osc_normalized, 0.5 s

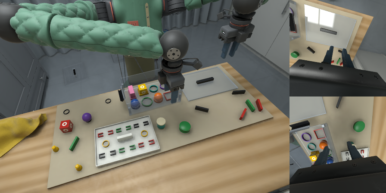R 722 17 128, 0 0 -100, 100 8 0, 58. L 614 301 182, 0 -1 -100, -8 100 -1, 28. Camera 1120 -128 587, -66 7 -74, 19 98 -8

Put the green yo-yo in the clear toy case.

[0.548, 0.195, -0.207, 0.000, 0.000, 0.000, -0.06, 0.000, -0.004, 0.001, 0.000, 0.000, 0.000, 0.49]
